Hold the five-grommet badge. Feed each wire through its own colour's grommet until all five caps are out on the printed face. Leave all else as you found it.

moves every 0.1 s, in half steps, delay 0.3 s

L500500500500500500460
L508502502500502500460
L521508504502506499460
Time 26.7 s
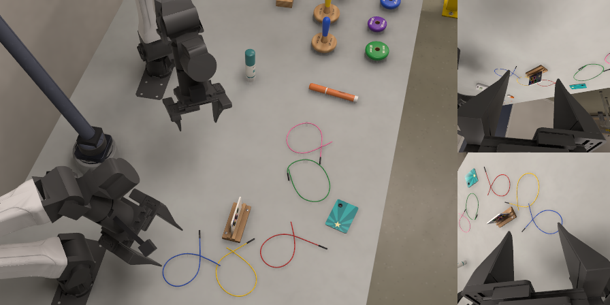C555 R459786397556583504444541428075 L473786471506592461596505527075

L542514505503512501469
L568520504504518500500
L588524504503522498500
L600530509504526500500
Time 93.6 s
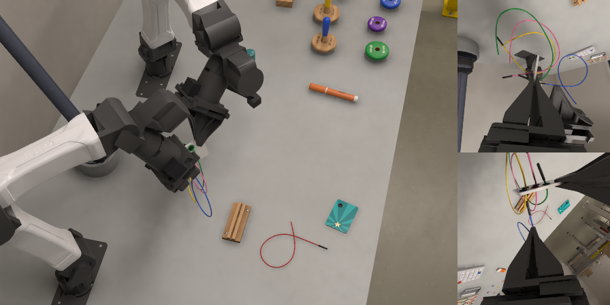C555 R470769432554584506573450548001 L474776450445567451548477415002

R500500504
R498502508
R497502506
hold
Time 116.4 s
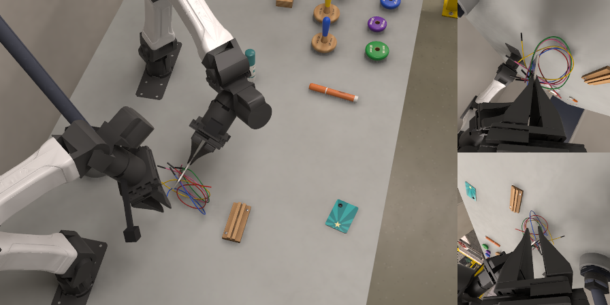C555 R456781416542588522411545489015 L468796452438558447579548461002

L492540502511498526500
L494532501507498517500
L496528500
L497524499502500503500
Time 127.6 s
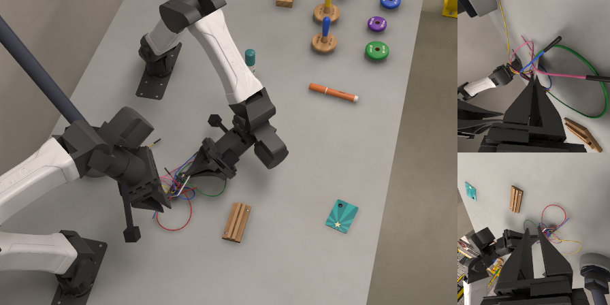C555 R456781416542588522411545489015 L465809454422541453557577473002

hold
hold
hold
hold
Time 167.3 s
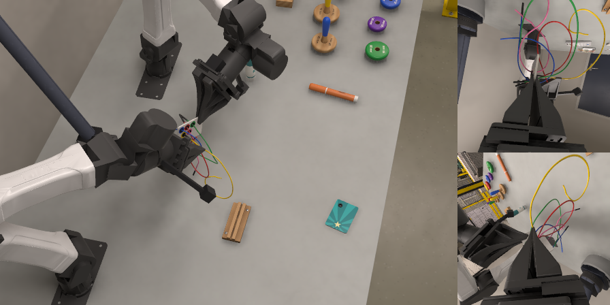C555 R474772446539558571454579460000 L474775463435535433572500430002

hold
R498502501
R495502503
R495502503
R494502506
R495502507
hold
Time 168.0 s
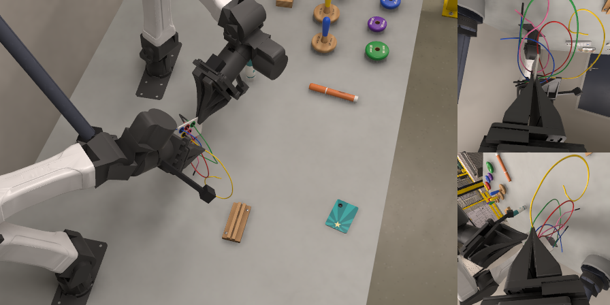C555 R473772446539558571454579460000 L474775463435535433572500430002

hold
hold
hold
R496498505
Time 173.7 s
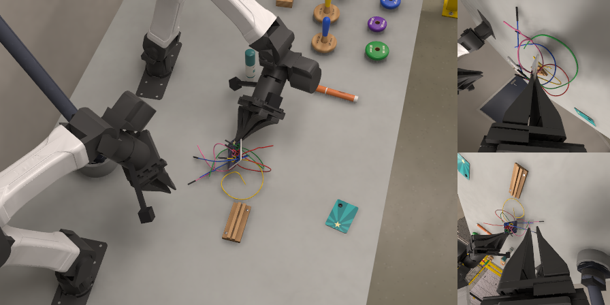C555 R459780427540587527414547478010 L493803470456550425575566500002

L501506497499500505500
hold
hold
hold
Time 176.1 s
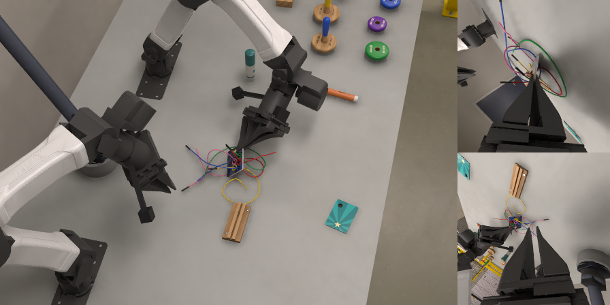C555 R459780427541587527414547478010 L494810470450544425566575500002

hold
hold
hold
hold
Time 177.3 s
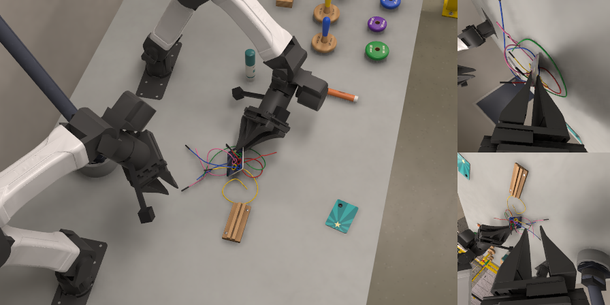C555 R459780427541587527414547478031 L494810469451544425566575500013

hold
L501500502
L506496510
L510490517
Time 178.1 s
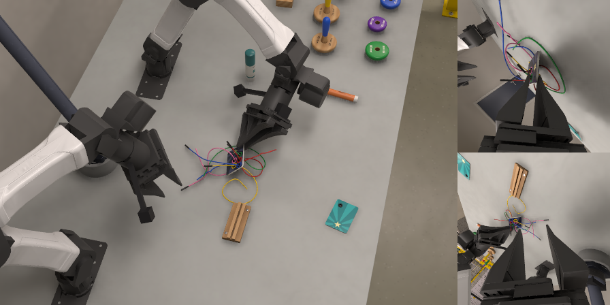C555 R459780427541587527414547478040 L495809471451543425566575500013

L514454524524488474500
L511446523532480467500
L513444522532474463500
L512448521526470466500
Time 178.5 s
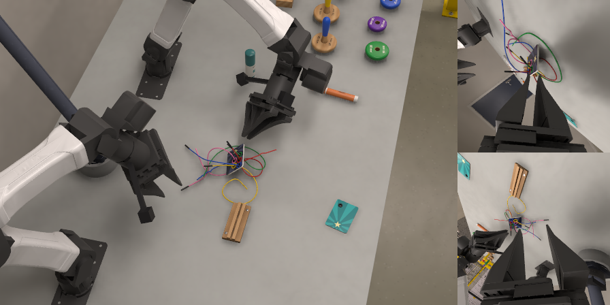C555 R459780427541587527414547478040 L498804476456552426571570507013

L509460516519474473500
L504472511513482483500
L501486509507490491500
L500494504
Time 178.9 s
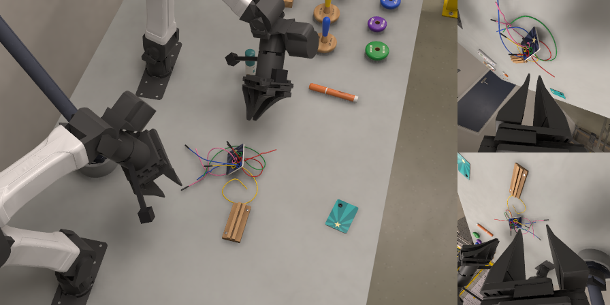C555 R459780427541587527414547478040 L501794479483571432582549530013

hold
L500500500502500499500
hold
hold
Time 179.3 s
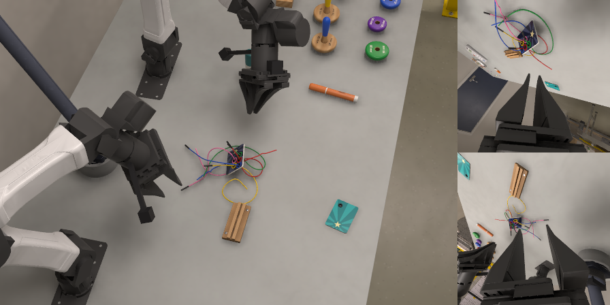C555 R459780427541587527414547478040 L501792481490575434582543537013

hold
hold
hold
hold
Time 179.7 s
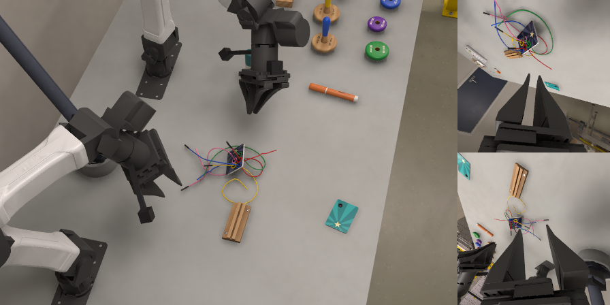C555 R459780427541587527414547478040 L501792481490575434583543537013

hold
hold
hold
hold
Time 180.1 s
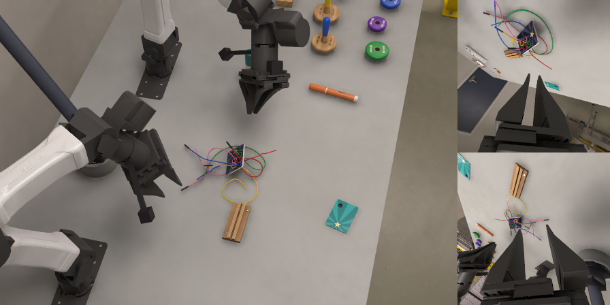C555 R459780427541587527414547478040 L501792481490575434583543537013

hold
hold
hold
hold
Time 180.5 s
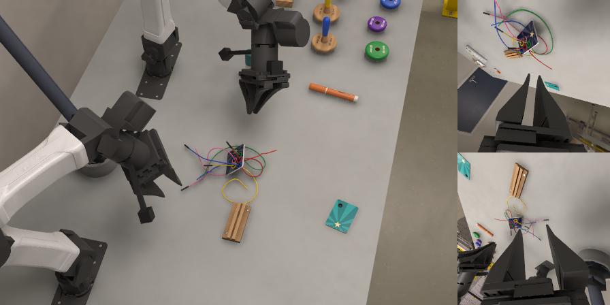C555 R459780427541587527414547478040 L501792481490575434583543537013

hold
hold
hold
hold
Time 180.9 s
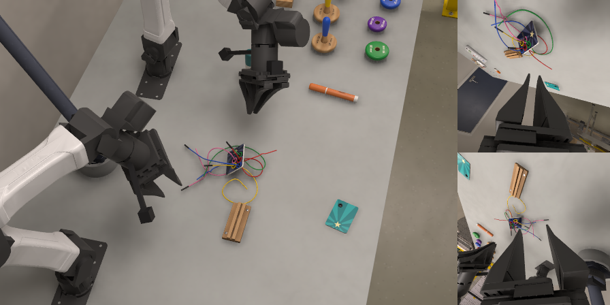C555 R459780427541587527414547478040 L501792481490575434583543537013

hold
hold
hold
hold
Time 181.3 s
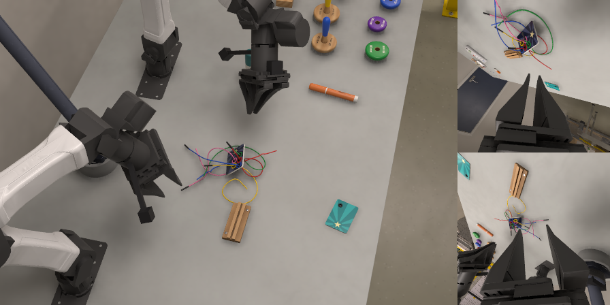C555 R459780427541587527414547478040 L501792481490575434583543537013

hold
hold
hold
hold
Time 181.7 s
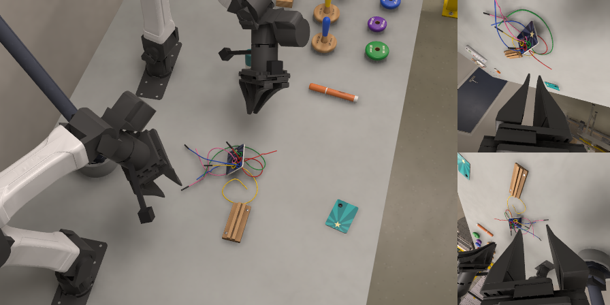C555 R459780427541587527414547478040 L501792481490575434583543537013

done
